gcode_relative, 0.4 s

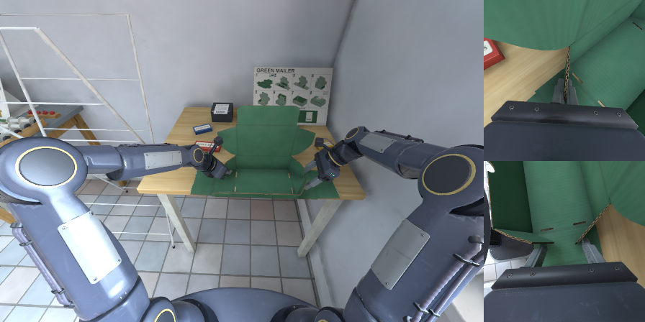R 506 -223 839, 6 52 -85, 99 -11 0, 70. L 553 80 818, 46 -45 -76, -71 -71 -1, 3. Base. Camera 52 3 1348, 73 3 -68, 4 -100 0

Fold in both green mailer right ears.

T1 G91 G1 X-0.6 Y15.3 Z0.5 A-4.0 B0.4 C2.0 S69.8
T2 G91 G1 X0.0 Y0.0 Z0.0 A0.0 B0.0 C0.0 S3.7
